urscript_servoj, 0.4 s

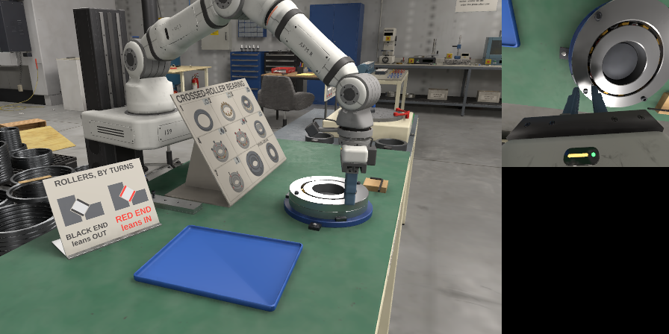R joints 6 63 64 0 53 150, 745 -72 63, -1 0 -100, -41 91 0, 22. Torso joints 603. Base. Camera 1012 -834 389, -54 78 -31, 83 56 -1
servoj([0.1048, 1.0988, 1.1246, 0.0021, 0.9243, 2.6170])
rq_move(204)
set_torso([0.603])
set_base([0.000, 0.000, 0.0000])

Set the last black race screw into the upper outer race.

servoj([0.1037, 1.0998, 1.1232, 0.0000, 0.9234, 1.7556])
